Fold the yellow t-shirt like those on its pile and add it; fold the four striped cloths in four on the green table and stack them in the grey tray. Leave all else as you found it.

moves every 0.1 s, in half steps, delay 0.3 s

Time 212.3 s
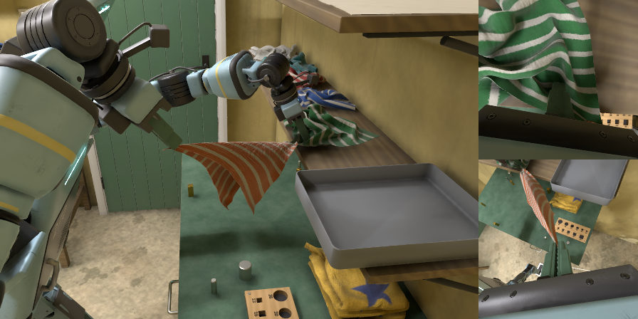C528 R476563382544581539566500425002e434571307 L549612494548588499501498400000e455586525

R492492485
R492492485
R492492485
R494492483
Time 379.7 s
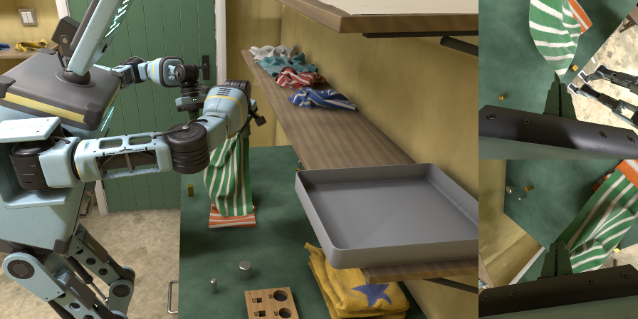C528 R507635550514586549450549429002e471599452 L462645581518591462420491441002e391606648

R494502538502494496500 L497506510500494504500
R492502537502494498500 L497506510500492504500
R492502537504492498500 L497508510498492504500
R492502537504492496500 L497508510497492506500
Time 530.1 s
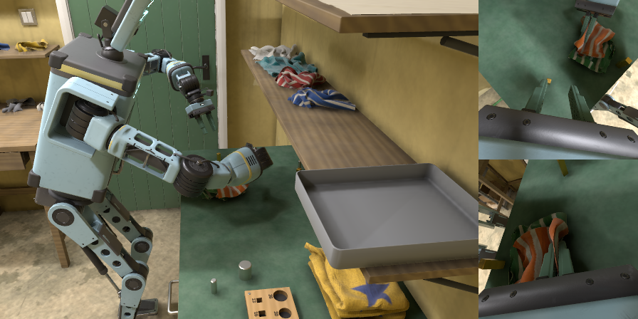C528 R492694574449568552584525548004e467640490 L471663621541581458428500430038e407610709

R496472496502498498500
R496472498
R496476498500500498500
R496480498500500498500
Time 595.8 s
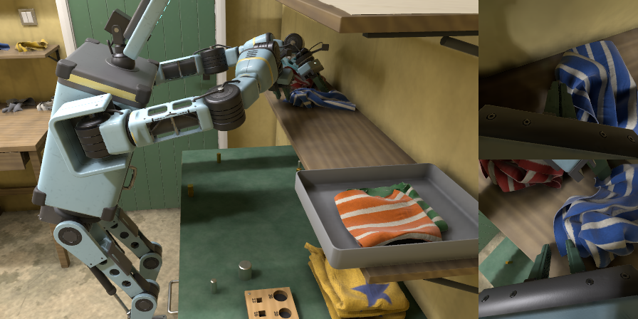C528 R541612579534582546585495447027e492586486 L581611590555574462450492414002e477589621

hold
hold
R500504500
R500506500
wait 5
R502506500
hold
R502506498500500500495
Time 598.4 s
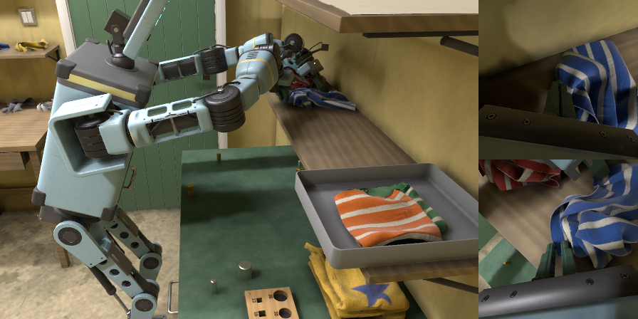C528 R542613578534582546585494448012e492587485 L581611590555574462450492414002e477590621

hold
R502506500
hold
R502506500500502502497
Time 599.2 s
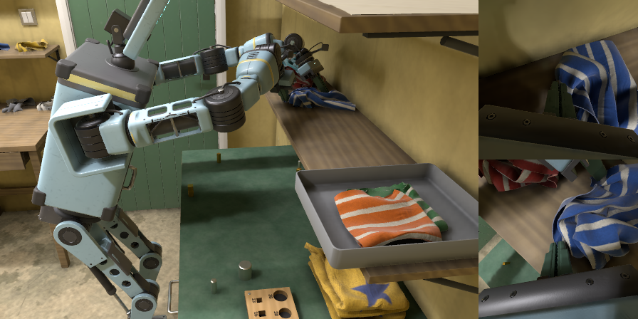C528 R543613578535582546585494447002e492587485 L581611590555574462450492414002e477590621

hold
R502508500500500500495
hold
R500506500
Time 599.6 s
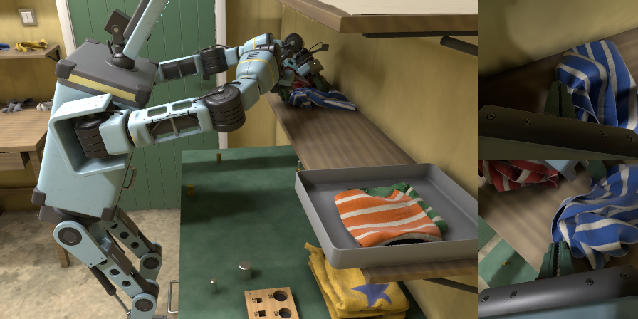C528 R543613578535582546585493447006e492587485 L581611590555574462450492414002e477590621

R500506500498500502500
hold
hold
R498500500500500502500 L500494500502500498500
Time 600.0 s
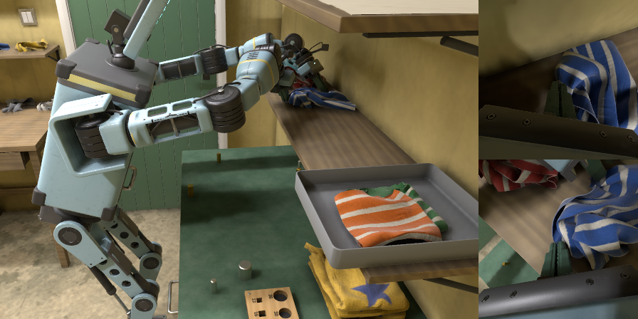C528 R543613578535582546585493447002e492587485 L581611590555574462450492414002e477590621

R498490498 L498486500
R496478496502500502500 L496476500502502498500
R495466491502500502500 L492470497504504498500
R492462481504502502500 L483466494504506498500
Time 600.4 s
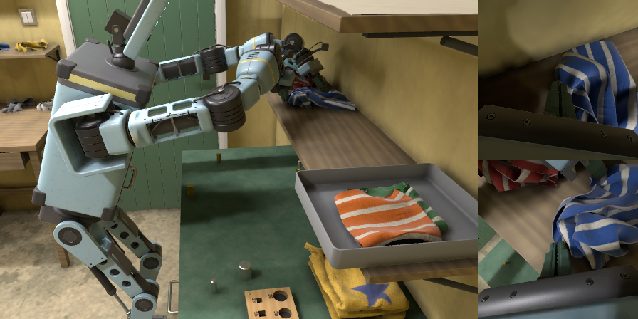C528 R543613578534582546585494447002e492587485 L581610590556574462450494414002e477589621

R491462471504504502500 L475468493504506496500
R494468461504504502500 L467472492502506496500
R495474455504504500500 L461476492500506496500
R495482451504504500500 L457482491
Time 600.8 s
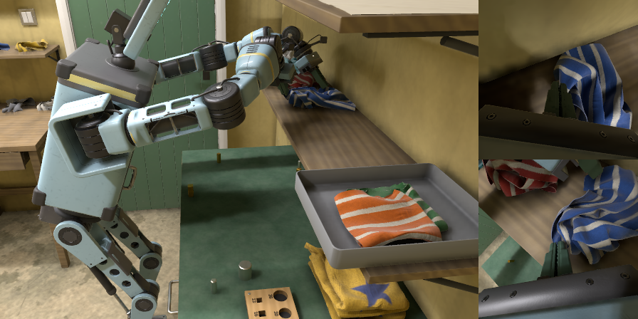C528 R541605575533582547584496446002e492584483 L578604589556574462447497415002e476586622

R496484449504504500500 L455486489500504498500
R494486449504504502500 L453488491500506498500
R494488449504504502500 L453490493500506498500
R494488449504504500500 L453490493500504498500
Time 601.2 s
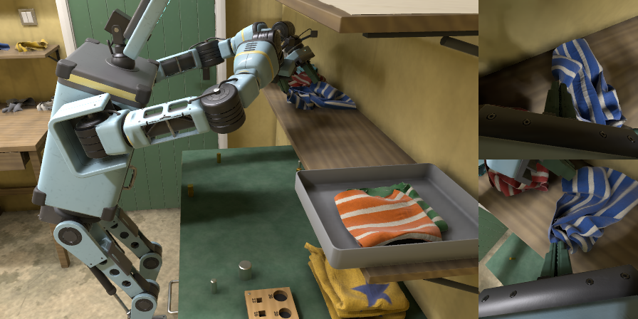C528 R540600565535580548583498444002e491582474 L570599588557573461445499417002e472586634

R492488449502504500500 L453492493502504500500
R490488449500504500500 L452492495502504502500
R488488448500504500500 L452492495
R486490450500504500500 L450494494500502502500
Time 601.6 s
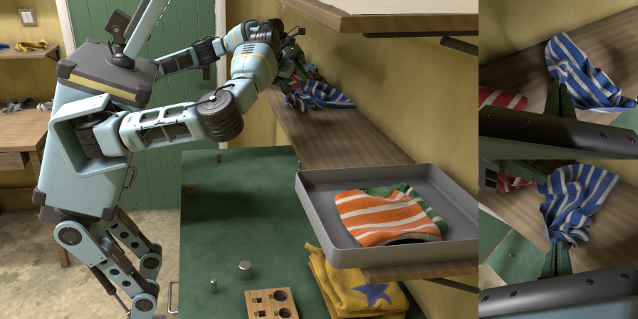C528 R539597553536579550581500441002e490583462 L559596586557572460442501419002e467586644

R486490450 L448494494502504502500
R483490452500504502500 L448492494502504502500
R483490452 L448492494502502504500
R481488456498502502500 L448492494504502504500
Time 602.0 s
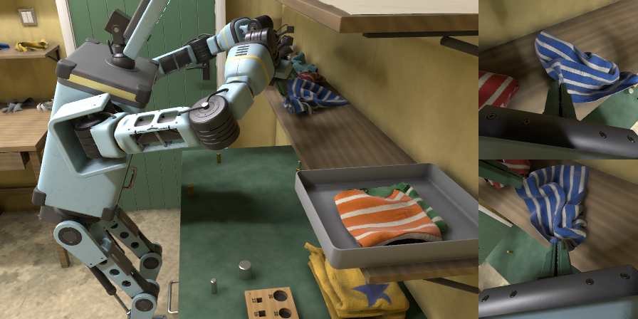C528 R536594542538579549579500439002e487583452 L548595585555573460440501420002e463585651

R481486458 L448488494504502504500
R480486462498502502500 L448486496505502507500
R480488464498502504500 L448484498505502509500
R478488467496500504500 L448482496505502509500e485478508
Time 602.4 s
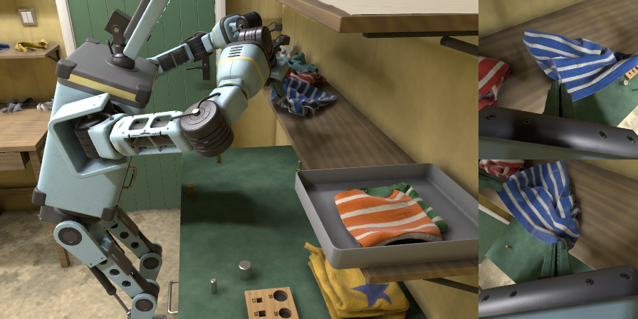C528 R532592532538580547578500438002e483583444 L537593583553575460439501421002e459584655

R477486469 L450482498505502507500e487478507
R479486473498500502500 L456484499505502507500e489482505
R484490480 L464486498e492486501
R489492487498500502500 L474488497502502504500e492488503
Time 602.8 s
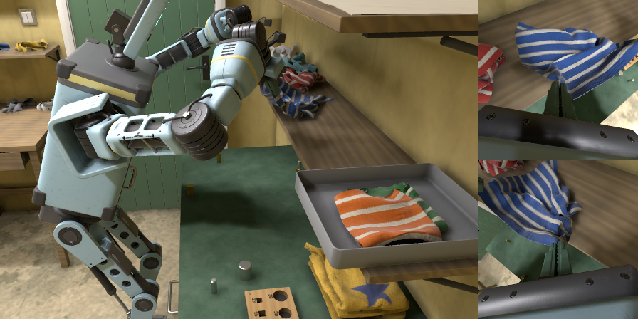C528 R527589524536581546578500437002e480582438 L525589583548579463438501421002e456580657

R493498491 L484496500
R496496496 L492494501502500500500
L496500500502500500500
R500500500
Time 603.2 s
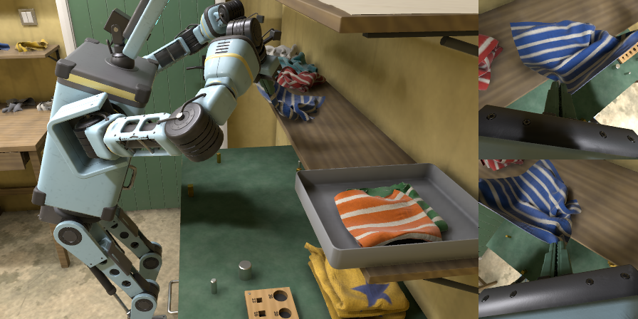C528 R524587520536582545578500437002e478581435 L518586582545582464437500422002e454577659

hold
hold
hold
hold
hold
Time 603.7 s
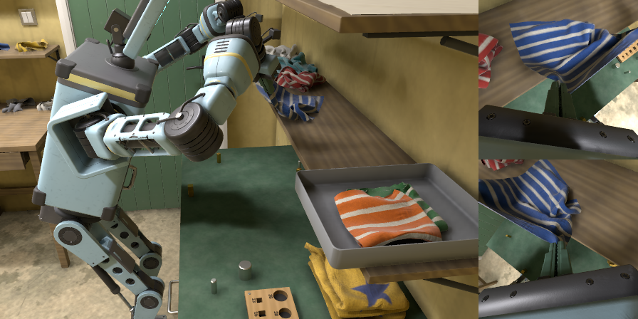C528 R523586519536582545578500437002e477581434 L517586582545582464438500422002e453576658

B499498500
B496493500
B492487500
B488481500
B485476500
L498498498 B483472500
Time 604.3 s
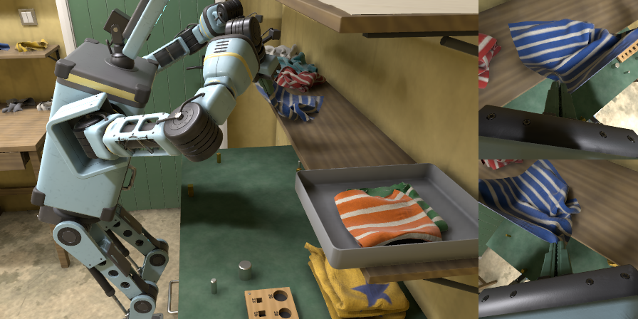C528 R523586518535582544578500437002e477581433 L517586581545582464437500422002e453576657

B481469500
B479467500
B478466500
B479465500
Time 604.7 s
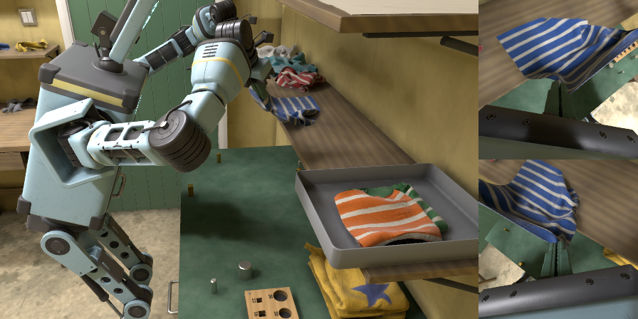C528 R517586506536582545578500437002e472581422 L511586569545582464437500422002e448576647

B480466500
B481469500
B482472499
B485476499
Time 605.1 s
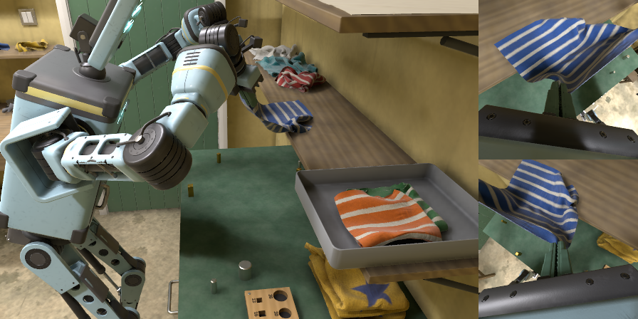C528 R509586489536582545578500437002e464581406 L503586553545582464437501422002e440576631

B488481500
B492486501
B495492500
hold
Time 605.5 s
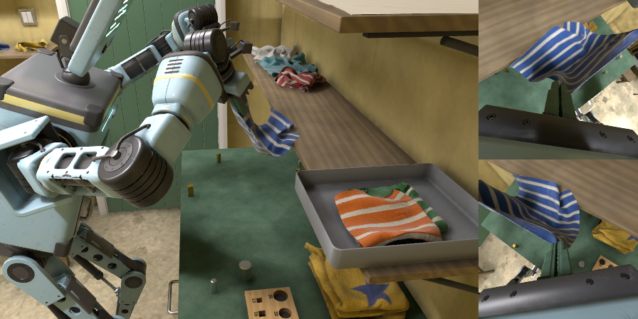C528 R503586476536582545578500437002e458581393 L497586539545582464437501422002e434576617

hold
hold
hold
hold
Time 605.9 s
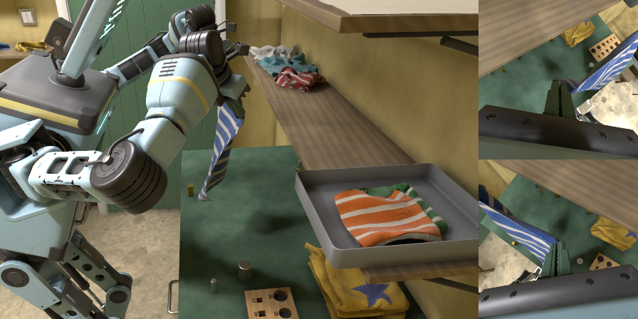C528 R502586473536582545578500437002e456581388 L496586536545582464437501422002e432576613

hold
hold
hold
hold
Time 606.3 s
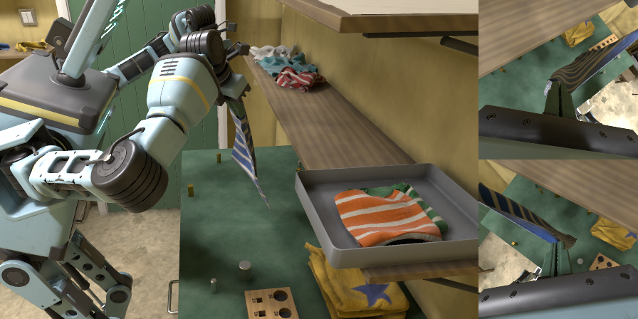C528 R502586474536582545578500437002e456581389 L496586537545582464437500422002e432576613

hold
hold
hold
hold
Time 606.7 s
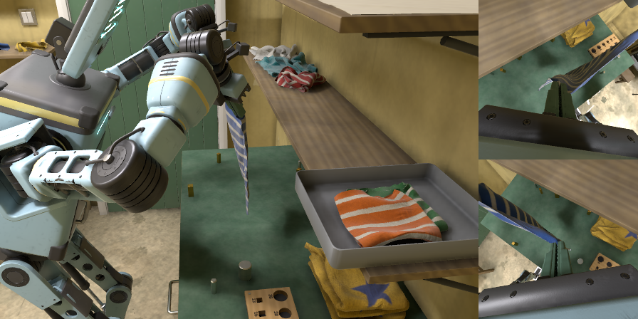C528 R502586474536582545578500437002e456581389 L496586537545582464437500422002e432576613

hold
hold
hold
hold
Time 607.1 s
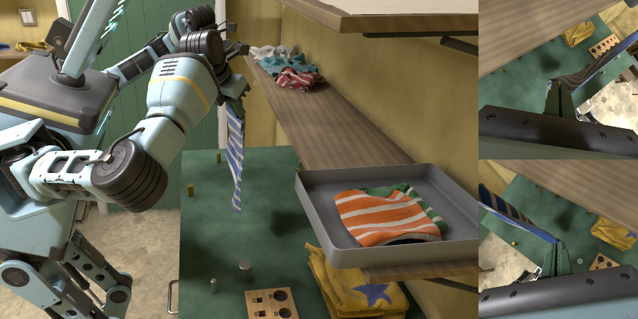C528 R502586474536582545578500437002e456581389 L496586537545582464437500422002e432576613

hold
hold
hold
hold
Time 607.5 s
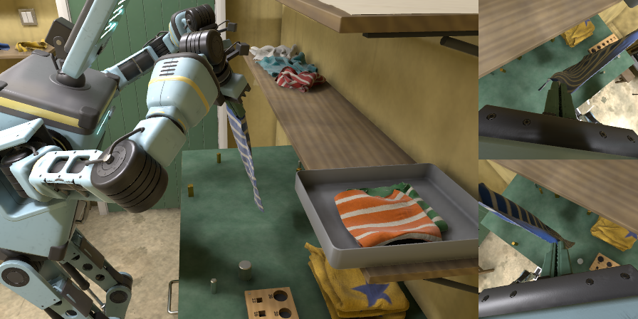C528 R502586474536582545578500437002e456581389 L496586537545582464437500422002e432576613

hold
hold
hold
hold
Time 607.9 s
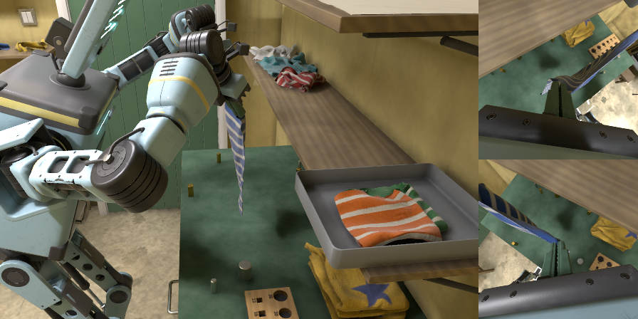C528 R502586474536582545578500437002e456581389 L496586537545582464437500422002e432576613

hold
hold
hold
hold
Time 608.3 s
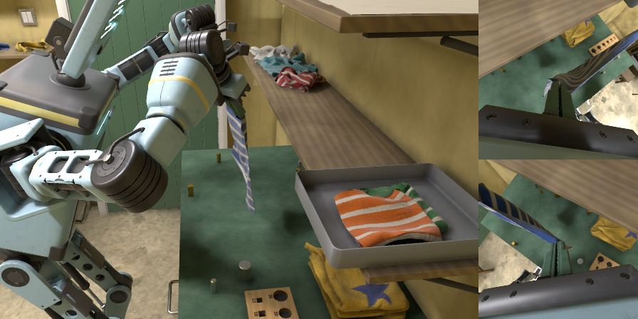C528 R502586474536582545578500437002e456581389 L496586537545582464437500422002e432576613

hold
hold
hold
hold
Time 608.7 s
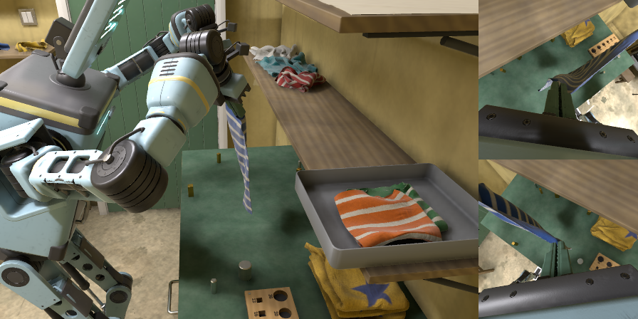C528 R502586474536582545578500437002e456581389 L496586537545582464437500422002e432576613

hold
hold
hold
hold
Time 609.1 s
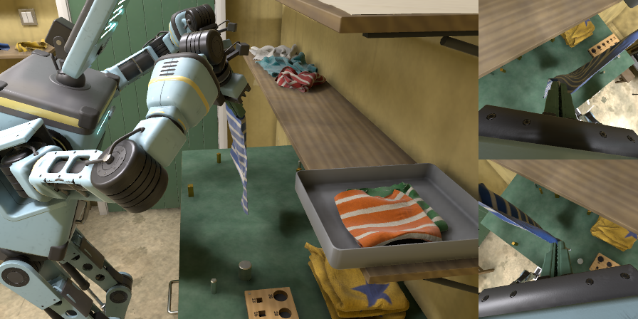C528 R502586474536582545578500437002e456581389 L496586537545582464437500422002e432576613

hold
R496504500 L496504500
R492510499498500502500 L492510499502500502500
R488516499 L486518498
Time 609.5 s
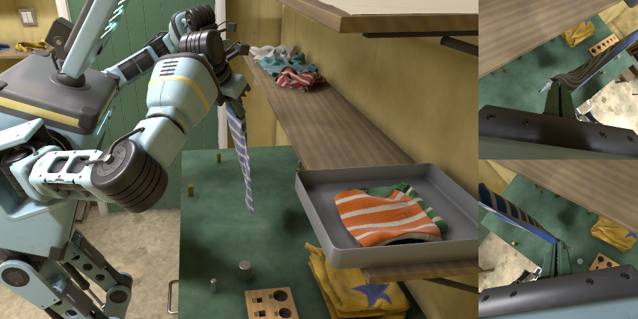C528 R502586474536582545578500437002e456581389 L496586537545582464437500422002e432576613

R482522498496500504500 L482522498504500504500
R478528498495500506500 L478528498503500506500
R476532497493500505500 L474532497505502507500
R474536497493500505500 L474536497505502507500
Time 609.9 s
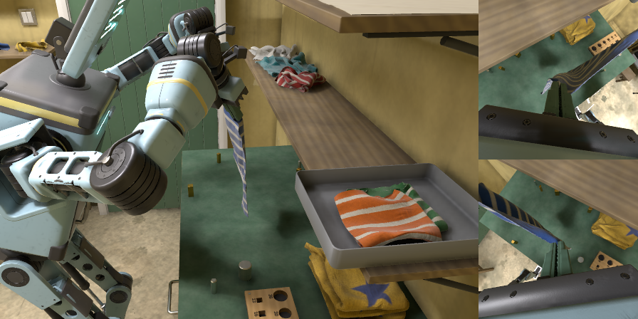C528 R500589474535583543578500437002e456582388 L493589536544583465438501422002e432577614

R474534497493500505500 L474534497505500507500
R474536497495500506500 L474536497503500506500
R474536497496500504500 L474536497503500506500
R476536497494500503500 L474536497505500507500
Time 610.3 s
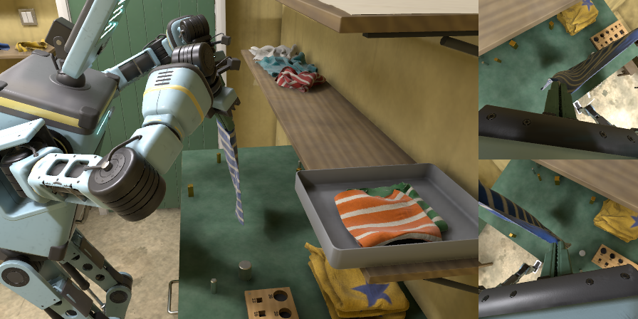C528 R494596473532586539578500437002e455583386 L488596536540586468437500422002e431579615

R476534497493500505500 L476536497505502507500
R476536497493502505500 L476536495505502507500
R476538497493500505500 L476536495505500507500
R476538497495500506500 L476536497506500505500
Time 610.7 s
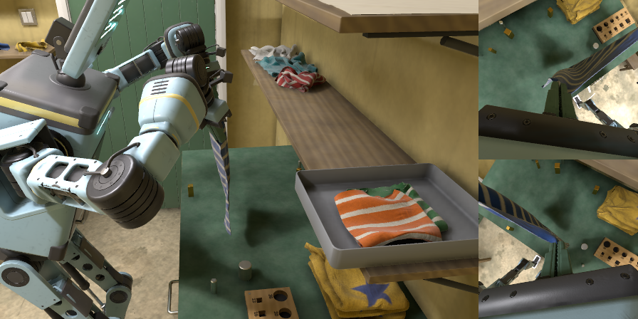C528 R489604472529589536578500437002e455586385 L482604535536589471437500422002e431581616

R476536497495500506500 L476538497506500505500e497506506
R478536498493500505500 L476538497503500506500e498504504
R478536498493500505500e498504496 L478536498503500506500
R480534498495500506500 L480532498503500506500
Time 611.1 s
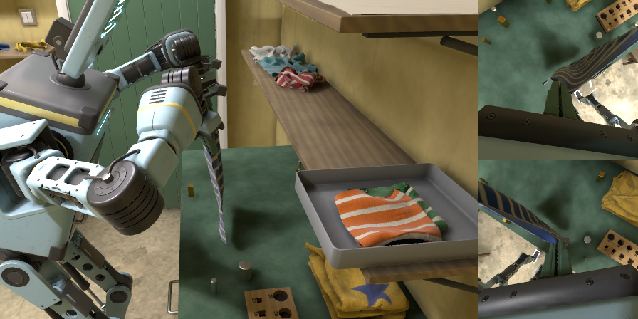C528 R484612472526591532578500437002e454588384 L477612535532591475437500422002e431583617

R484526498496500504500 L484524498504502504500
R490520497 L488520499504502502500
R492514499498500502500 L492514499502500502500
hold
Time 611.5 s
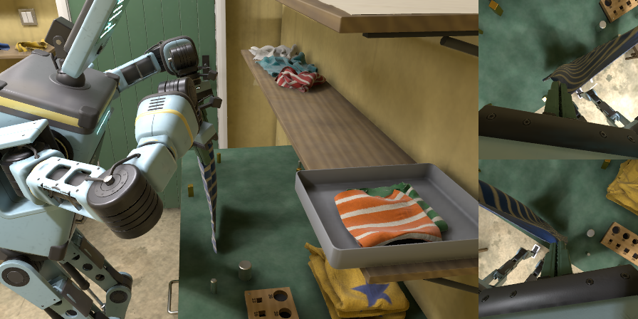C528 R479620471522593528578500437002e454590383 L473620534528593477437500422002e431584617

L498502500
hold
hold
hold
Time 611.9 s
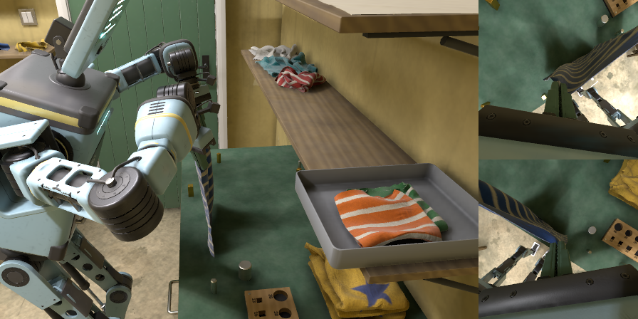C528 R478622471521594526578500437002e455591383 L471622534526594478437500422002e431585617

hold
hold
L500498500
hold
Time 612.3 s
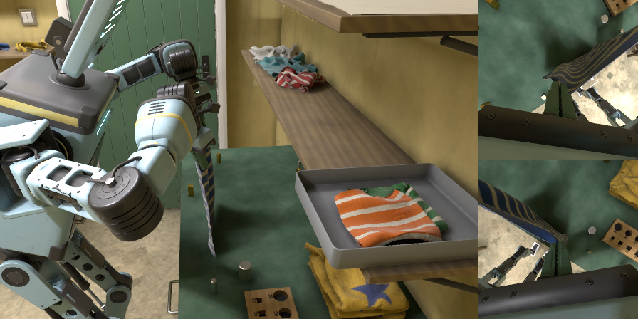C528 R478622471521594526578500437002e455591383 L471622534526594478437500422002e431585617

hold
hold
hold
L500500500500496500500
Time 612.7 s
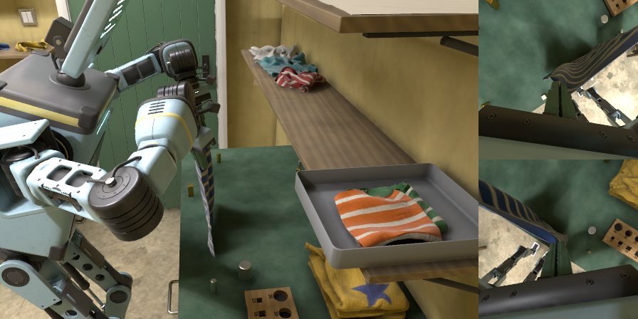C528 R478622471521594526578500437002e455591383 L471622534526594478437500422002e431585617

L502502500502492500500
R502500500 L502502500502488500500
R504500498500498500500 L504502500500484498500
R504500498 L504504502500480498500
R504498500500498500500 L504506502500476500500
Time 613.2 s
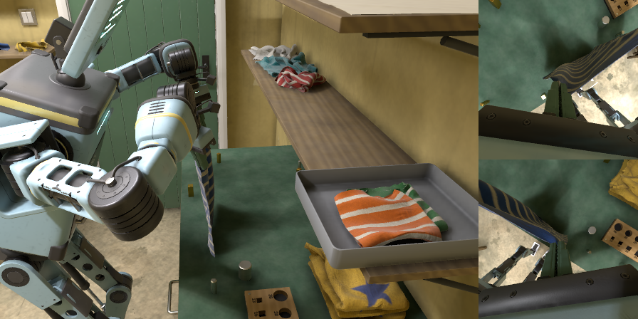C528 R478622471521594526578500437002e455591383 L471622534527594479440500420002e432585617

R504498500500496500500 L504506502500474500500
R504498500 L504504502500474500500
R504498500502498500500 L504504502500474500500
R504498500502496500500 L504504500500474500500
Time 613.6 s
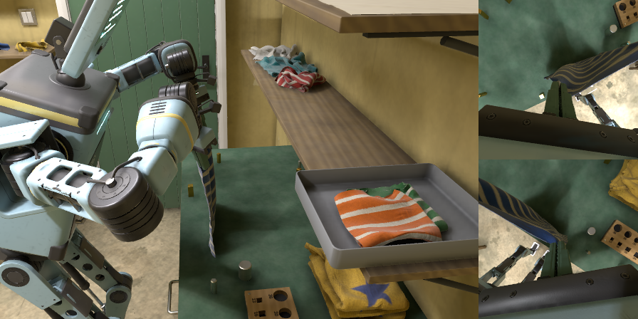C528 R479622471521594527579500438002e455591383 L472623534530594484452500412002e432584616

R504500500500496500500 L504506500502474500500
R504498500 L504504502502474500500
R504498500500498500500 L504504502500474500500
R504498500500496500500 L504504502500474500500
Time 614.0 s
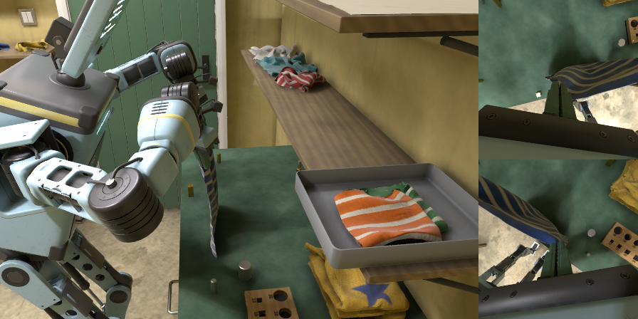C528 R480622471520594528581500441002e455591383 L473624534533594490470500405002e434583614

L502504502500476500500e505488489
R502500498500498500500 L502504502500480498500
L502502502500486500500
R502498500 L502502500500492500500
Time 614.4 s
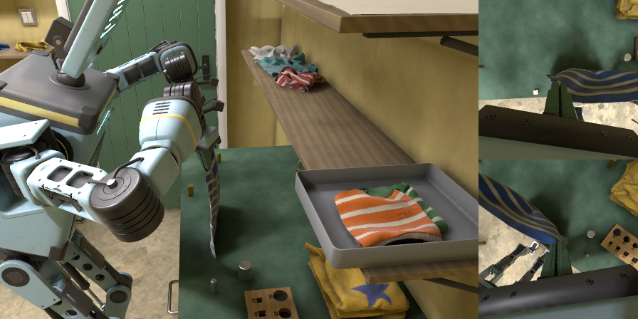C528 R481621471519594528582500443002e455591383 L474625535534594497490500401002e436582611

L500500500500496500500
hold
hold
hold
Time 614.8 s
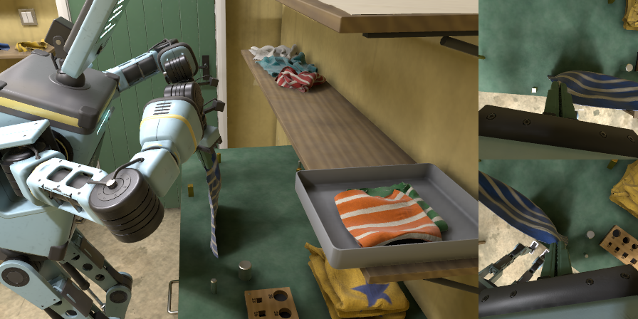C528 R481621471519594528583500444002e455591383 L474626535534594501501500400002e437580609

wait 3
R506502499 L506502505
R514504498 L513504508500498500500
R522508498 L521508510
R528512499500502498500 L525512513
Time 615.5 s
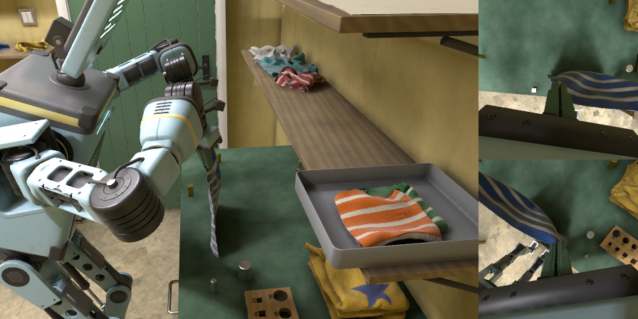C528 R481621471519594528583500444002e455591383 L474626535534594501501500400002e437580609

R536518500502502498500 L531520512500500498500
R540524500504502496500 L537524508500500496500
R540530502504502496500 L540528504501500494500
R536532502504502496500 L538530504501500494500
